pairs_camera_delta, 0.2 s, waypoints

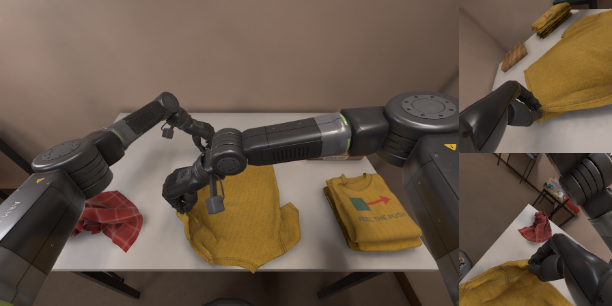R -118 140 498, -6 71 70, -100 -6 -3, 0, tips 14 38 125, 21 49 125, 4 47 125, -12 47 122, -28 49 109. L -84 -6 731, 6 69 72, -100 9 -1, 0, tips 15 -39 125, 21 -54 126, 6 -52 127, -13 -47 122, -28 -49 109. Base. Head 0 42. Camera 1349, 0 -69 -72

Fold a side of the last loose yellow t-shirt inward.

R: position x=+23 y=-7 z=-6 rotation rx=+0.9 ry=-4.3 rz=+2.0 thumb thumb_x=+7 thumb_y=+43 thumb_z=-25 index index_x=-3 index_y=-24 index_z=-12 middle middle_x=+1 middle_y=-12 middle_z=-7 ring ring_x=+0 ring_y=+0 ring_z=+0 little little_x=+0 little_y=+0 little_z=+0 | L: position x=+4 y=+1 z=+0 rotation rx=+0.0 ry=+0.0 rz=-0.4 thumb thumb_x=+6 thumb_y=-44 thumb_z=-26 index index_x=-1 index_y=+24 index_z=-12 middle middle_x=-1 middle_y=+15 middle_z=-8 ring ring_x=+0 ring_y=+0 ring_z=+0 little little_x=+0 little_y=+0 little_z=+0 | base forward=+0 left=+0 turn_left=+0.0 | head pan=-0.2 tilt=+0.0
